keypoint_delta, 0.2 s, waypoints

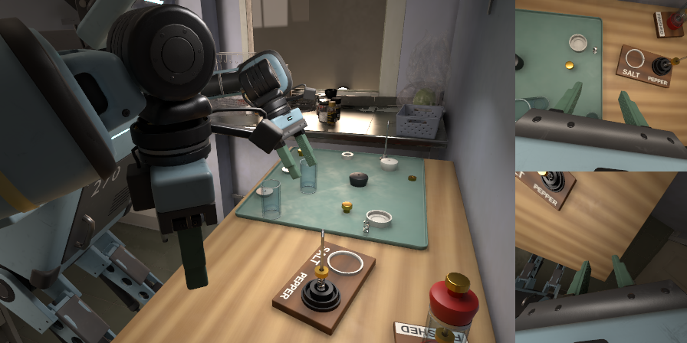R -80 230 292, 0 100 0, 29 0 -96, 39. L 85 301 691, 42 86 -28, -56 0 -83, 67. Base. Camera 1272, -2 41 91, 100 5 0

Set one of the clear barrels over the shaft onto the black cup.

R500501500500499500500499500 L511503559498502501500501500 B500500500
